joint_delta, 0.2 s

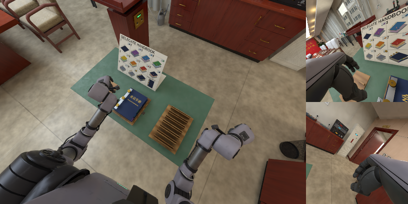R joints 0 -10 120 -44 -67 32, 477 -336 224, 32 -26 -91, 70 -59 41, 15, tips 15 31 125, 22 61 125, 5 62 125, -12 62 121, -31 63 110. L joints -8 26 127 -10 -86 58, 427 429 198, 19 5 -98, -67 -73 -16, 62, tips 15 -8 125, 24 -85 126, 5 -85 126, -11 -41 66, -27 -38 60. Torso joints 519. Base. Camera 212 25 807, 35 17 -92, 43 -90 0

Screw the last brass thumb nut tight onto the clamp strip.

R500500500501500500500t500500500i500500500m500501500r500499500l500500500 L547449481429435520501t500500500i500500500m500500500r500500500l500500500 B500500500
